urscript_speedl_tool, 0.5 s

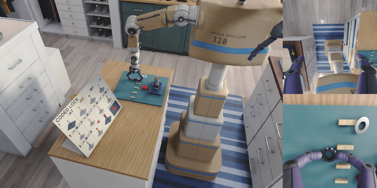R -54 1055 1211, 0 100 0, 96 0 -27, 31, tips 0 -25 129, 0 22 130. L 491 446 630, 0 100 -1, -98 0 22, 126, tips 0 75 146, 0 -74 147. Base. Camera 1062, 0 70 71, 100 1 0

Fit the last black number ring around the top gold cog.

speedl(in_tool([-0.010, 0.028, -0.064, 0.00, 0.00, 0.07]), a=5) # right
rq_move(197) # right
set_thumb([0.000, 0.000, 0.000]) # right
set_index([0.000, 0.000, 0.000]) # right
speedl(in_tool([0.000, 0.001, 0.000, 0.00, 0.00, 0.00]), a=5) # left
rq_move(0) # left
set_thumb([0.000, 0.000, 0.000]) # left
set_index([0.000, 0.000, 0.000]) # left
set_base([0.000, 0.000, 0.000])
